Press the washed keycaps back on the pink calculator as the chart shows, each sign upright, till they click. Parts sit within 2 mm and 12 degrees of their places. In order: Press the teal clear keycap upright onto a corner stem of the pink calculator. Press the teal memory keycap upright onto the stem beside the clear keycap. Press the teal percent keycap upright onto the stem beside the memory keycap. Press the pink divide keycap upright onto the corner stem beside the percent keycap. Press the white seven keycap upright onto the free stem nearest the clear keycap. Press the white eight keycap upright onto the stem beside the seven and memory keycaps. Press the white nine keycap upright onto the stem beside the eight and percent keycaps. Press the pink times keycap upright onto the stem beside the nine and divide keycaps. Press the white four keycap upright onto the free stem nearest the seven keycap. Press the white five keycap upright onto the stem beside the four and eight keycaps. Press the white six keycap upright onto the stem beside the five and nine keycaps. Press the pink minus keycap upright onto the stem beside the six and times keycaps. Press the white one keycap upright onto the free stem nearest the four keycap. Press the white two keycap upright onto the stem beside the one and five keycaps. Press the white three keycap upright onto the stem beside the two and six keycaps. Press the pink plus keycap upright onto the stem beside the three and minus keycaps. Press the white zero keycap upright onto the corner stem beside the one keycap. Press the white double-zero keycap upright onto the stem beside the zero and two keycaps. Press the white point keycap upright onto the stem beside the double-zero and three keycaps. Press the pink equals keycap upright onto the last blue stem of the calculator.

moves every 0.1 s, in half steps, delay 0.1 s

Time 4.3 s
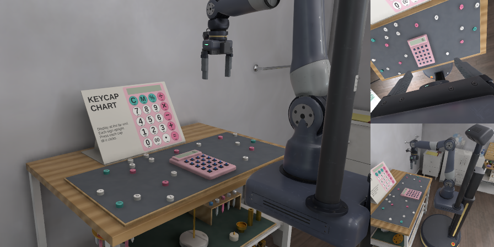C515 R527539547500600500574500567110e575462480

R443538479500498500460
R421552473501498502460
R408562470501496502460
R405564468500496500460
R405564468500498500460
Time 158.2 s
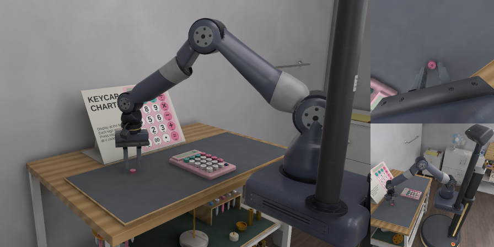C515 R454617516500600500402500480030e515503492

hold
R503500501
R503498501
R503496501
R504484500
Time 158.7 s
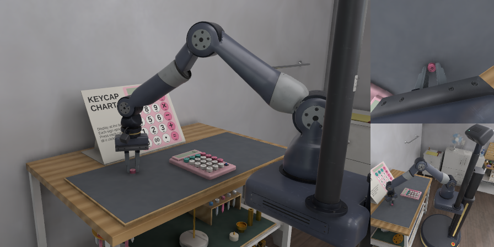C515 R454618516500600500402500480020e515504492

R506468499500502500500
R522454502500512500500
R543448504500526500500
R576454506500546500500
R605466508500564500500
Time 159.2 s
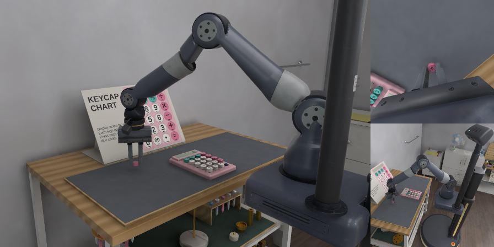C515 R460608516500600500400500494020e523493491

R619480510500574500500
R627490510499578498500
R628496509499578498500
R626498509500576500500
R624500510500576500500
